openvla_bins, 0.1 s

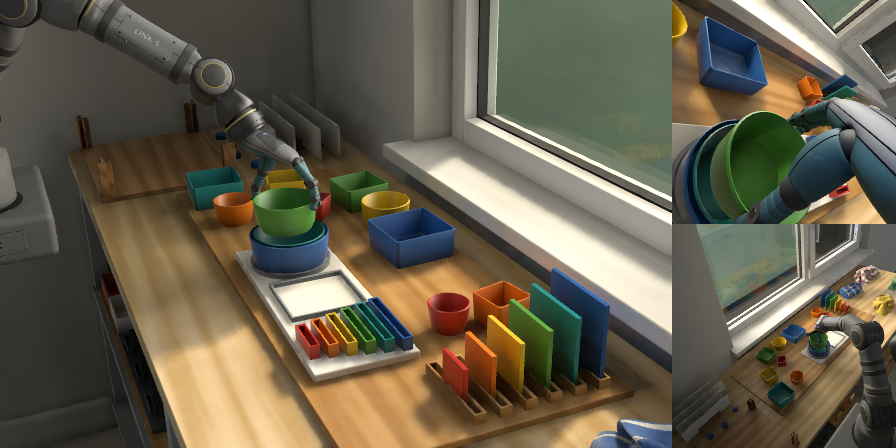R -80 -39 1412, 6 94 35, 92 9 -39, 81, tips 13 -15 101, 18 93 103, 4 91 105. Base. Camera 651, -4 -92 -39

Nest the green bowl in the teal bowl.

128 128 128 128 128 128 252 128 128 128 128 128 128 128 128 128 128 128 128
